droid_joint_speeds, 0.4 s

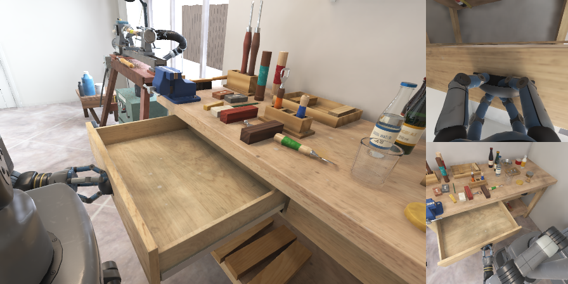R joints -96 84 83 -63 93 125, 195 291 772, 94 -35 -5, 28 64 72, 21, tips 0 -26 123, 12 0 118, 0 8 118, -11 0 121. Torso joints 175. Camera 132 -266 1177, 54 70 -47, 81 -58 7

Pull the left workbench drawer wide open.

[-0.01, 0.02, -0.03, 0.02, 0.00, -0.01, 0.95, 0.000, -0.016, 0.011, -0.005, -0.003, -0.009, 0.008, 0.009, 0.004, -0.019, -0.003, 0.022, 0.000]
